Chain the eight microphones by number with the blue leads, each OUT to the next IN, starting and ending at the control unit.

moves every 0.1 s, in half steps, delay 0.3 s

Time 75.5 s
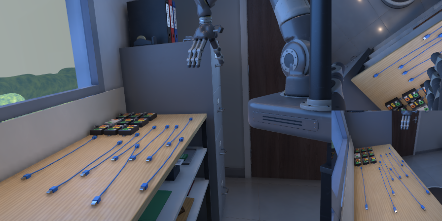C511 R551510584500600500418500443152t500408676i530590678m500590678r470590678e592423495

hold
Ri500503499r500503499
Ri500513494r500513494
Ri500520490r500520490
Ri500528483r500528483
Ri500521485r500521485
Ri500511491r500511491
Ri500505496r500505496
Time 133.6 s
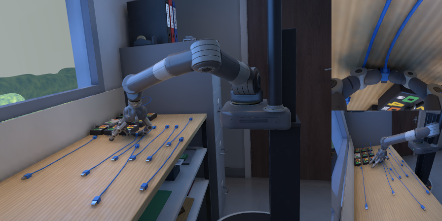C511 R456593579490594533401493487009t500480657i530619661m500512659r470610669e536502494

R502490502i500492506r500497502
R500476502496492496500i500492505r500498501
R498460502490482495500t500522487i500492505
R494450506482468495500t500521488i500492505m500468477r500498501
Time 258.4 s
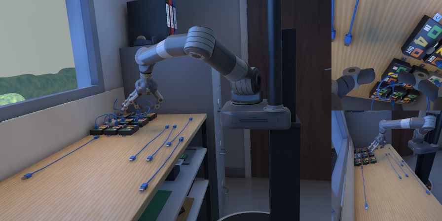C511 R476566606492595532400493498038t500468658i530625657m500529660r470622659e534492501

R554572503502528496500e493540484
R538566502502518498500
R522548501500510500500
R510526501500504500500
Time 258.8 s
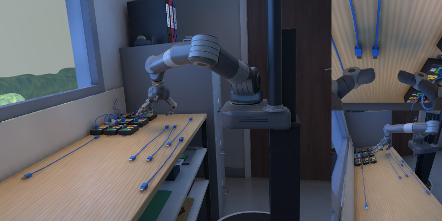C511 R492579606503594534403494525038t500468658i530625657m500529660r470622659e535500496

R502510500
hold
R500500500
hold
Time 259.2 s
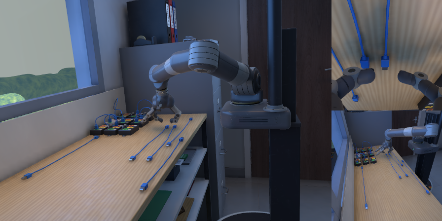C511 R495586606504594534405494530038t500468658i530625657m500529660r470622659e534503495

R500502500t500505499m500496500r500502498
R500510498m500495500
R500520496t500505500
R498528496500502500500m500495500r500503497
R498530496t500503500m500495500
R498522498t500503500m500495500
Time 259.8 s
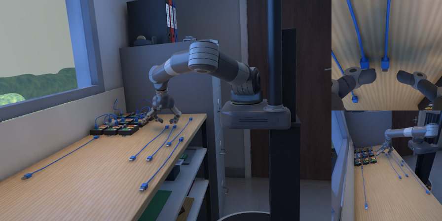C511 R495587606505594534405494530030t500472658i530625657m500525660r470621660e534504495

R498522498m500495500
R498522500t500501503m500495501
Rt500501503m500495500
Rt500501503m500495500
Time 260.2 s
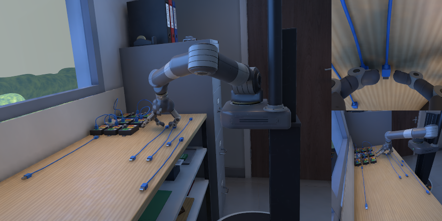C511 R495591605506594534405495530019t500477655i530625657m500520660r470621660e533505495

R500518502t500502504m500495500
Rt500502503m500495500
Rt500504500i500497502m500488493r500502498
Rt500512494i500494505m500476483r500499501
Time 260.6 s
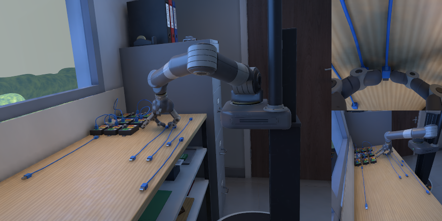C511 R495591605507594534405496531011t500481655i530625657m500514660r470621660e532505495

Rt500518489i500493506m500467473r500495504
R500516502t500518490i500492506m500467474r500493505
R500510502t500520489i500492506m500465473r500492506
R498500502502498504500i500492506r500492505
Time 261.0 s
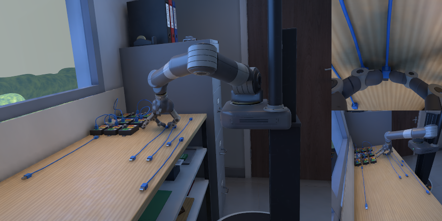C511 R495591605507594534405496531009t500482655i530621660m500514660r470619662e532505495

R494480502498490504500i500492505r500492505
R488458499490478505500i500492505r500493504
R478440493480460505500t500519488i500492505m500468475r500492504e506428532
R469430490474444502500t500521486i500492505m500466473r500493504
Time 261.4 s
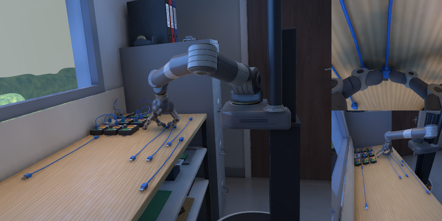C511 R494590605504594533404495527008t500482657i530611668m500513661r470608670e533503495

R461432490468434498500i500492505r500493503
R459440489464428494500i500495503r500494503
R457458489463424488500
R455474489465424484500
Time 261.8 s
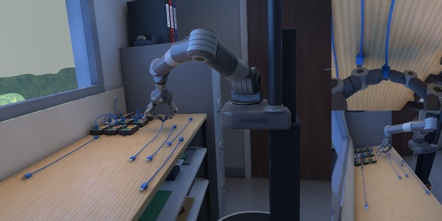C511 R488577603494598518400495496008t500481657i530602673m500513661r470600674e534485507

R455488489469426480500e448484597
R455496487471426476500e441510584
R455502485476424470500e437528576
R457502487480424467500e440542564
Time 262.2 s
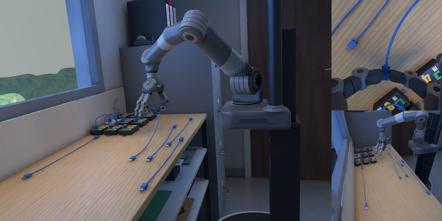C511 R479569600503599489418496442008t500481657i530599675m500513661r470595676e526474529

R457502487484426465500e443554551
R457502487488428465500e446562537
R457502487494428464500
R459504485500426464500
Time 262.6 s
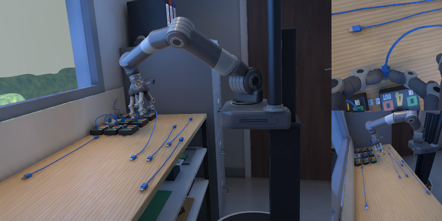C511 R470568597535592483464497407008t500481657i530599675m500513661r470595676e513482543

R457504485508426464500
R457502485514426465500
R457502483518424467500
R459504483522424469500
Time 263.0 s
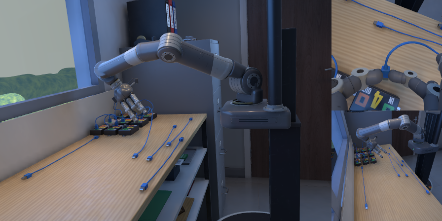C511 R461568595562578509519496402008t500481657i530599675m500513661r470595676e504498545

R459508483528426474500
R461512486529428478500t500522485m500467474r500499500
R465518488529434484500
R469522490525444490500e552552399
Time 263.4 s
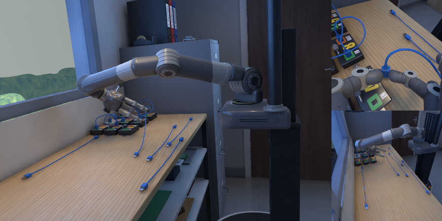C511 R451568593561557555569496427008t500481657i530598675m500513661r470595676e504512530

R478522495518462495500e543552425
R488518497512478499500e531540452
R496508500506488500500
R500502500t500520485m500468475
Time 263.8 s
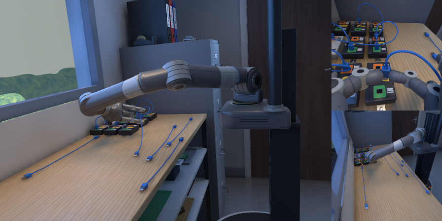C511 R443572591535537586593496463008t500482657i530598675m500513661r470594676e513523510

R500500500500500502500t500517488i500498501m500472480r500496502
Rt500514490i500495502m500477485r500492503
Rt500511492i500496502m500482489r500494502
Rt500510493i500498500m500483490r500499500
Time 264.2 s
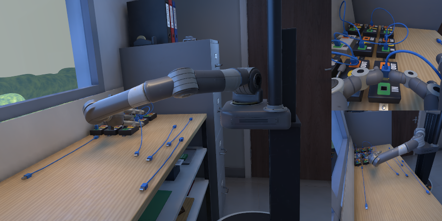C511 R442574591529534589595497470008t500482657i530598675m500513661r470594676e515526507

Rr500504499
R502498502
R502492500i500499500r500504499
R502482498498500500500e506500492
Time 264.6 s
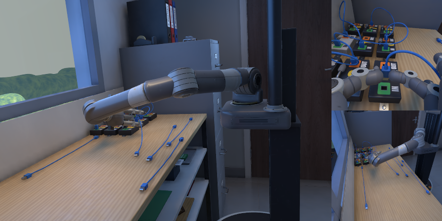C511 R442574591529534589595497470008t500482657i530594677m500513662r470589678e515526507

R506472492490500501500e513486487
R511470485480500505500i500501500r500501499e517454489
R518472475466502506500t500511495m500479486e522424495
R524480467453502507500m500480487e526402504
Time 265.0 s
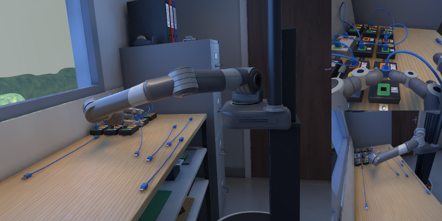C511 R442571591529536589595497470008t500482657i530593677m500513662r470593677e516524506

R528488462447504511500t500512494m500478485e531390512
R531496460445506511500t500515492m500474482e531390524
R531498458443506510500t500517490m500471479e530396532
R531500458441506510500t500520488m500468476e529402542
